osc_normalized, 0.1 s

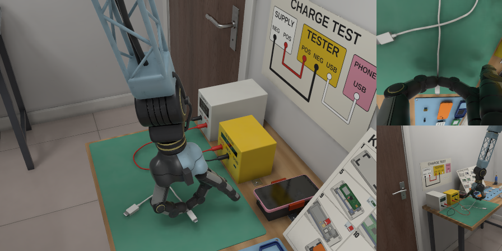R 604 -63 42, 16 -10 -98, 96 23 14, 0, tips 0 -14 158, 30 106 171, 0 5 161, -30 105 171. Camera 480 -601 692, 18 78 -60, 98 -22 0

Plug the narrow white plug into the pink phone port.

[0.024, -0.006, 0.043, 0.000, 0.007, 0.145, 1.00, 0.000, 0.000, 0.000, 0.000, 0.000, 0.000, 0.000, -0.008, -0.004, 0.000, -0.009, -0.001]
